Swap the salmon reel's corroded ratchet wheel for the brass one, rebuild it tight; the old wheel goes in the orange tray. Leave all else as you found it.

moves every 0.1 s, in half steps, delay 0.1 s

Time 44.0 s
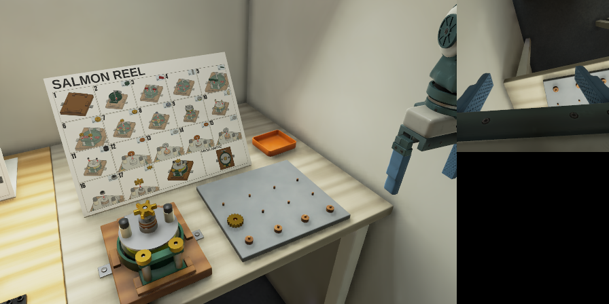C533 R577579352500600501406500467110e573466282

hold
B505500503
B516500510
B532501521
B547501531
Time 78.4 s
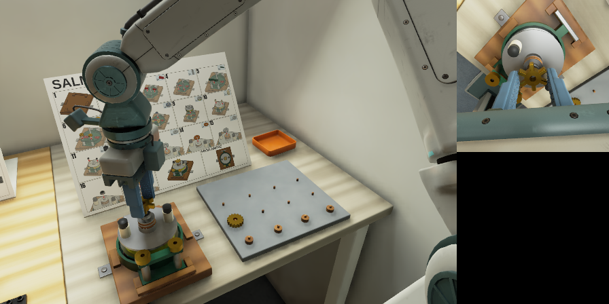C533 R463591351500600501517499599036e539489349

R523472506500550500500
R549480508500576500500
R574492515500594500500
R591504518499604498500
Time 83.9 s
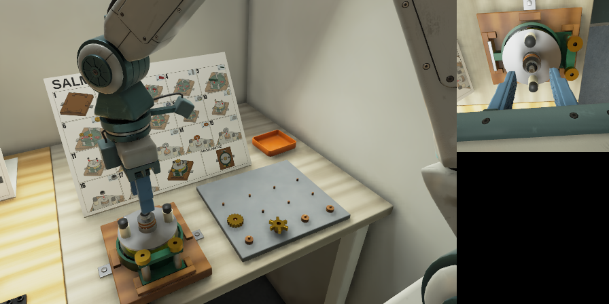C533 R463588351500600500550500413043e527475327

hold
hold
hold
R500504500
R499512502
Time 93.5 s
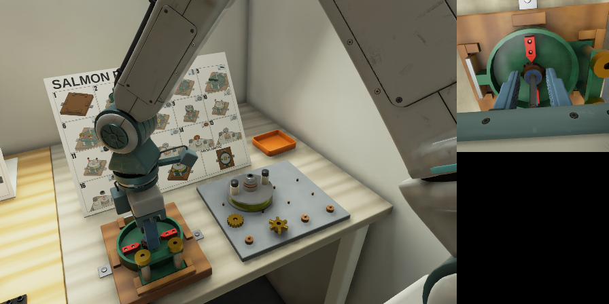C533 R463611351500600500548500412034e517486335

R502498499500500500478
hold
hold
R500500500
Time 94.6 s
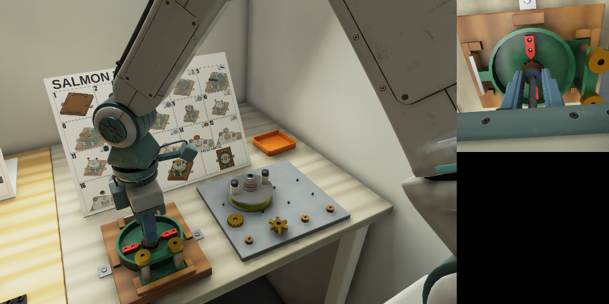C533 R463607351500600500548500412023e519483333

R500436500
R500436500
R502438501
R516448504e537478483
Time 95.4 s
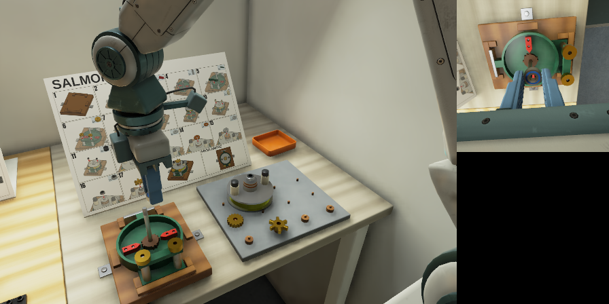C533 R470586352500600500548500412023e532473324

R603532510
R602542511
R599546509500500500500
R594552507
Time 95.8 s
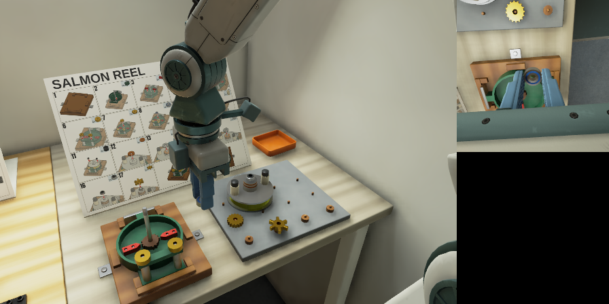C533 R490592354500600500548500412023e541470322

R581552506
R558548505
R534538502500500500500
R515524500
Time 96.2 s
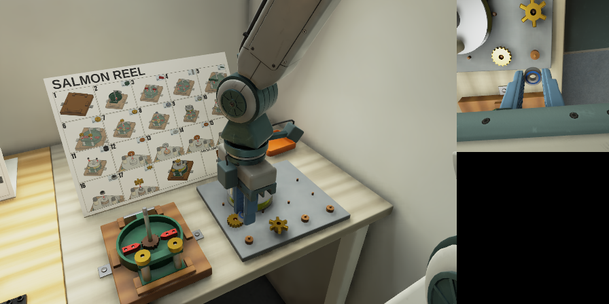C533 R506602355500600500548500412023e546471326

R504514501
hold
hold
hold
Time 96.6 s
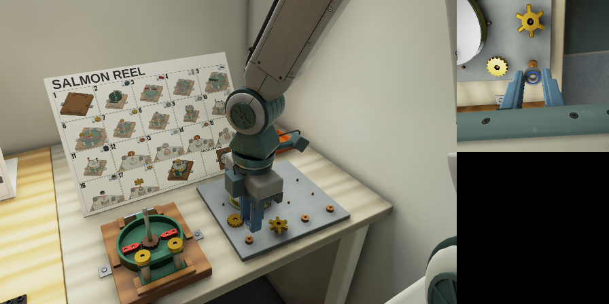C533 R509607356500600500548500412023e545473328

R500510500
R499522498
R499532498
R499534498
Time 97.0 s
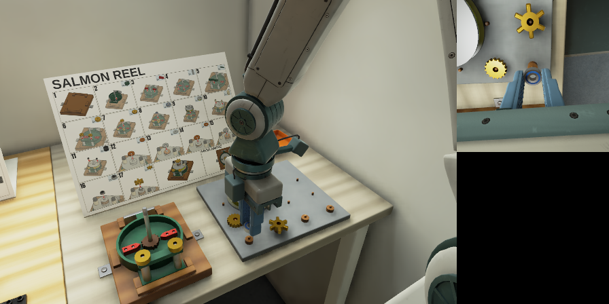C533 R509609355500600500548500412023e544474330

R500530500
R500522500
R500510500
R500504500500500500512
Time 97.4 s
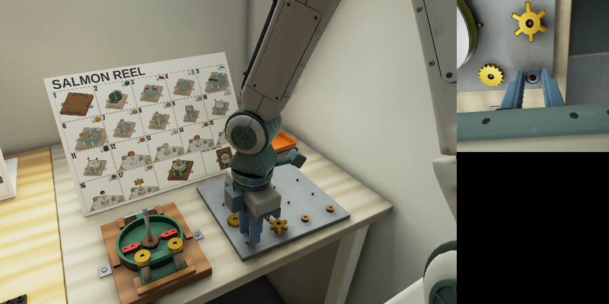C533 R509615355500600500548500412023e540477334

hold
hold
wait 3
R500490500
R500476500500500500508
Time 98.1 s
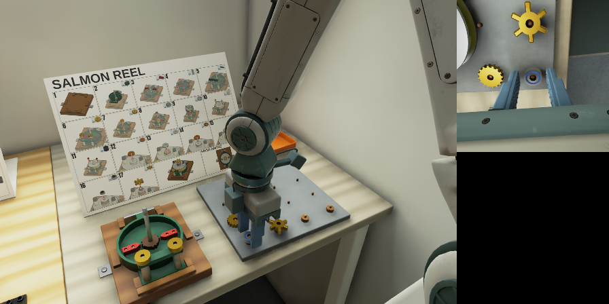C533 R509615356500600500548500412035e540477334

R498452499
R494432500
R481412500
R468406497
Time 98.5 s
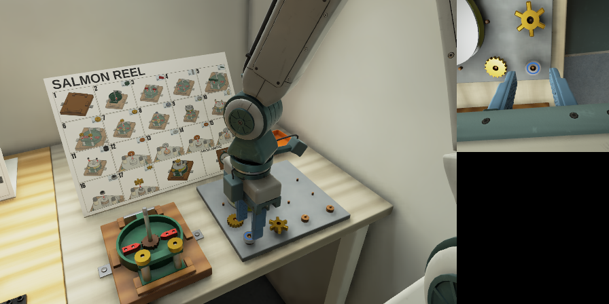C533 R508606355500600500548500412043e545473328

R448412495
R431424494
R415442495
R403460492
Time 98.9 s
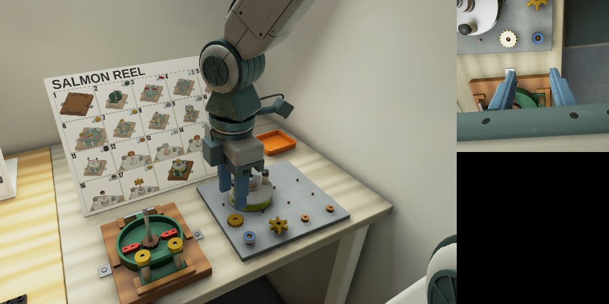C533 R499588354500600500548500412043e547467317

R397480492
R395496490
R399512491
R410520492
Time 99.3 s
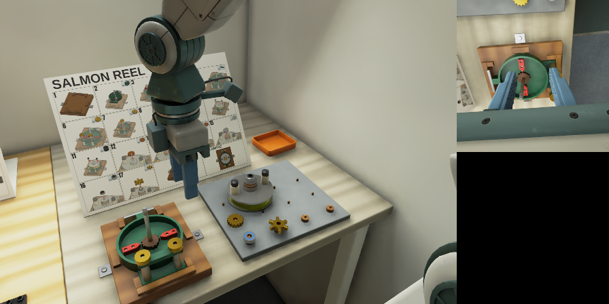C533 R478583353500600500548500412043e539469320

R433524493
R457522496
R480518498
R494512500
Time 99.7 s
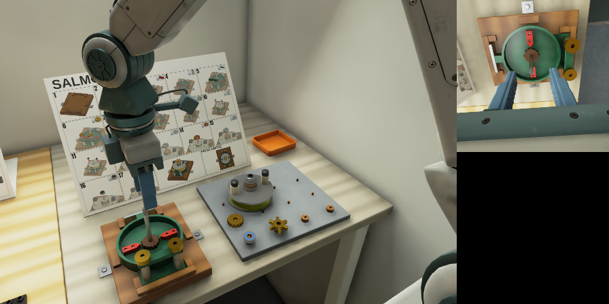C533 R464587351500600499548499412043e529475327

hold
hold
hold
R502510499
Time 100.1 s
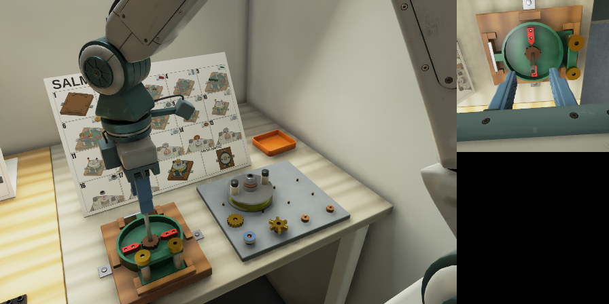C533 R463589351500600500548500412043e528476327

R500524500
R500542500
R500552500
R501562498502498499500
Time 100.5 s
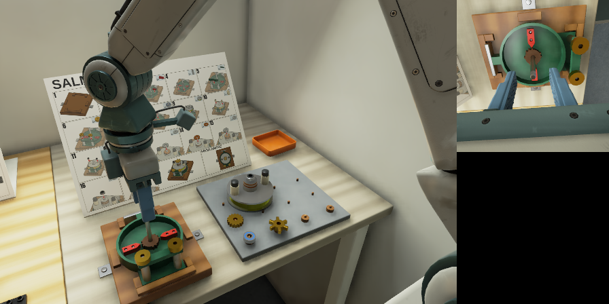C533 R463595351500600500548500412043e526478329

R500564500
R500564500500500500500
R502558499
R502544499
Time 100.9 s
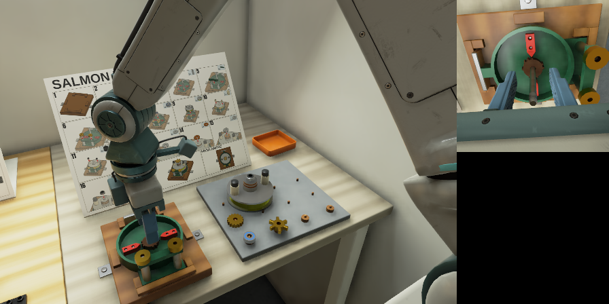C533 R463608351500600500548500412043e520484334

R499528498
hold
R500504500
hold
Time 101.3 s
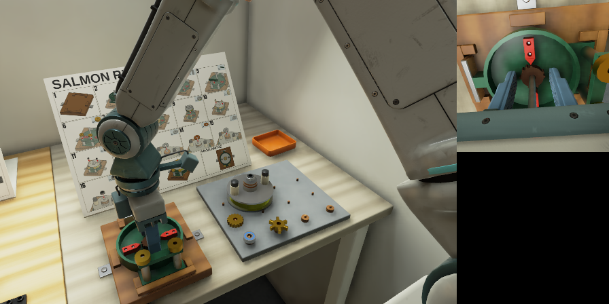C533 R463613351500600500548500412043e517487336

R500500500500500500479
hold
hold
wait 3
R500486500
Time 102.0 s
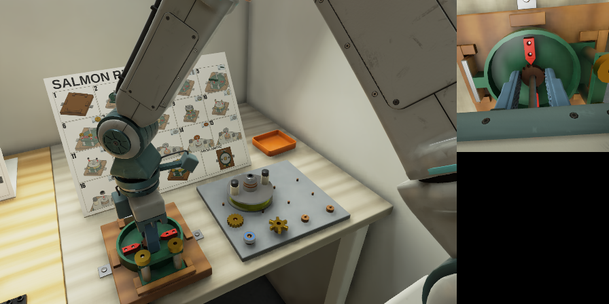C533 R463613351500600500548500412032e517487336

R500470500
R500448500
R501436502
R501428502
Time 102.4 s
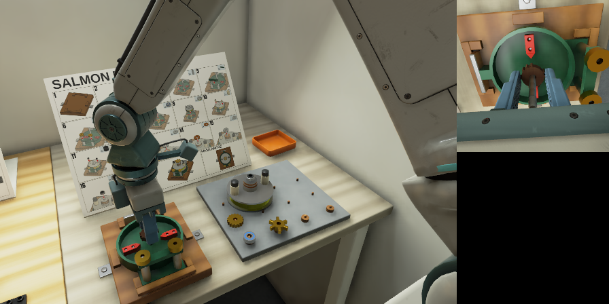C533 R463606351500600500548500412032e519484334

R500428500
R500434500
R501444502
R504462511500506500500
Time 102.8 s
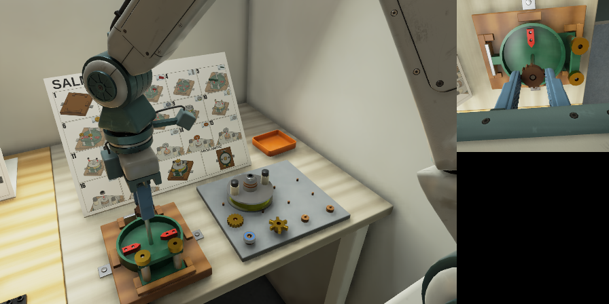C533 R463592351500600500548500412032e526478329

R511478522500516500500
R527490542500526500500
R543492560500532500500
R560494572500536500500e532500517
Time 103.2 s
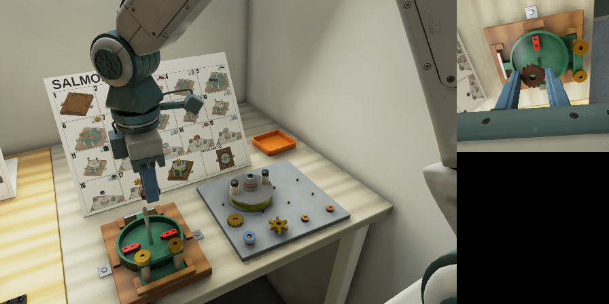C533 R466588357500600500537500407032e529475327

R568498578500538500500
R575502582500536500500
R575504582500536500500
R577506581499536498500
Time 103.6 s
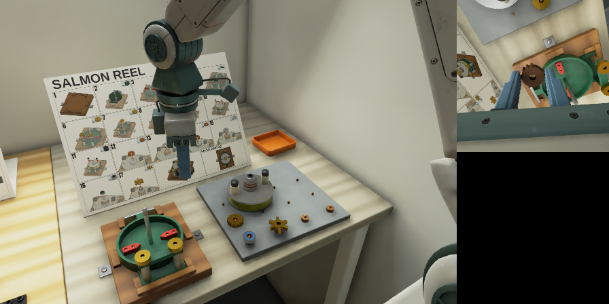C533 R478587371500600500515500401032e536475331

R578510583501534498500
R578512583502534499500
R576512584502534499500
R575514582500534500500
